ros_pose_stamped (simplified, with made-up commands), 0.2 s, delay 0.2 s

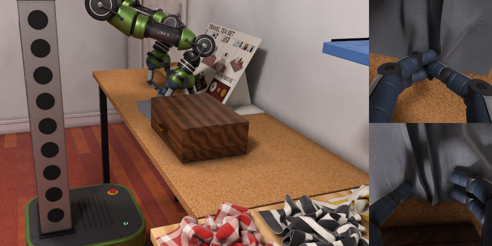R 309 -321 798, 1 7 -100, 100 1 1, 50, tips 0 -34 146, 12 33 147, -12 34 146. L 297 -147 824, 9 -7 -99, -100 -1 -9, 0, tips 0 4 141, 12 -2 147, -12 -9 142. Base. Camera -164 -1586 1263, 34 87 -35, 94 -35 3
right_pose: {position: {x: 0.3091, y: -0.3210, z: 0.7976}, orientation: {x: -0.702, y: -0.711, z: -0.028, w: 0.023}}
right_gripper: {position: 0.0496}
right_thumb: {thumb_x: 0.0000, thumb_y: -0.0336, thumb_z: 0.1456}
right_index: {index_x: 0.0115, index_y: 0.0327, index_z: 0.1466}
right_middle: {middle_x: -0.0115, middle_y: 0.0336, middle_z: 0.1462}
left_pose: {position: {x: 0.2967, y: -0.1470, z: 0.8240}, orientation: {x: -0.707, y: 0.705, z: -0.055, w: 0.009}}
left_gripper: {position: 0.0000}
left_thumb: {thumb_x: 0.0000, thumb_y: 0.0036, thumb_z: 0.1405}
left_index: {index_x: 0.0115, index_y: -0.0016, index_z: 0.1473}
left_middle: {middle_x: -0.0115, middle_y: -0.0093, middle_z: 0.1420}
base: {forward: 0.0000, left: 0.0000, turn_left: 0.000}

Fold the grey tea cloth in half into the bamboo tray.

right_pose: {position: {x: 0.3082, y: -0.3209, z: 0.7958}, orientation: {x: -0.703, y: -0.710, z: -0.026, w: 0.026}}
right_gripper: {position: 0.0633}
right_thumb: {thumb_x: 0.0000, thumb_y: -0.0394, thumb_z: 0.1456}
right_index: {index_x: 0.0115, index_y: 0.0383, index_z: 0.1465}
right_middle: {middle_x: -0.0115, middle_y: 0.0430, middle_z: 0.1472}
left_pose: {position: {x: 0.2970, y: -0.1472, z: 0.8240}, orientation: {x: -0.707, y: 0.705, z: -0.055, w: 0.009}}
left_thumb: {thumb_x: 0.0000, thumb_y: -0.0123, thumb_z: 0.1312}
left_index: {index_x: 0.0115, index_y: 0.0216, index_z: 0.1339}
left_middle: {middle_x: -0.0115, middle_y: -0.0038, middle_z: 0.1398}
base: {forward: -0.0001, left: 0.0000, turn_left: 0.000}
